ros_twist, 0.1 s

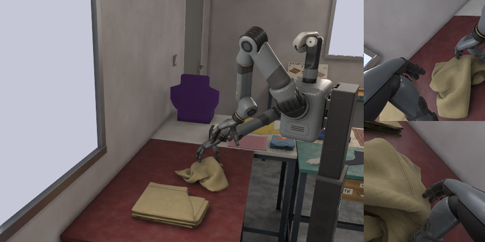R 537 -9 50, 0 0 -100, 83 56 0, 88, tips 17 -5 124, 28 98 125, 6 99 125, -17 99 121. L 375 155 249, -1 0 -100, -99 -13 1, 96, tips 17 13 122, 29 -106 123, 6 -107 125, -18 -107 121. Base. Camera -267 1720 911, 47 -82 -32, -86 -50 3

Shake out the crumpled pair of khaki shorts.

right_twist: {linear: {x: -0.002, y: -0.002, z: -0.022}, angular: {x: 0.00, y: 0.00, z: 0.00}}
right_gripper: {position: 0.084}
right_thumb: {thumb_x: -0.001, thumb_y: 0.033, thumb_z: 0.001}
right_index: {index_x: -0.001, index_y: -0.041, index_z: 0.000}
right_middle: {middle_x: 0.000, middle_y: -0.028, middle_z: 0.000}
right_ring: {ring_x: 0.004, ring_y: -0.028, ring_z: 0.000}
left_twist: {linear: {x: 0.000, y: 0.000, z: 0.000}, angular: {x: 0.00, y: 0.00, z: 0.00}}
left_gripper: {position: 0.096}
left_thumb: {thumb_x: 0.000, thumb_y: 0.000, thumb_z: 0.000}
left_index: {index_x: 0.000, index_y: 0.000, index_z: 0.000}
left_middle: {middle_x: 0.000, middle_y: 0.000, middle_z: 0.000}
left_ring: {ring_x: 0.000, ring_y: 0.000, ring_z: 0.000}
cmd_vel: {linear: {x: 0.000, y: 0.000}, angular: {z: 0.00}}
